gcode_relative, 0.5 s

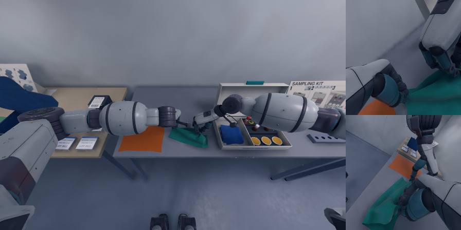R 518 -166 68, -1 0 -100, 15 99 0, 0, tips 24 51 153, 36 65 155, 6 60 154. L 556 -15 66, 0 0 -100, -98 19 0, 0, tips 17 -49 153, 29 -60 154, 7 -62 156. Base. Head 0 50. Camera 135 0 671, 64 0 -77, 0 -100 0

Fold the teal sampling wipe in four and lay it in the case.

T1 G91 G1 X3.2 Y0.0 Z-30.1 A0.0 B-0.1 C-0.8 S0.3
T2 G91 G1 X1.6 Y0.0 Z-28.4 A0.0 B-0.1 C-0.3 S0.2
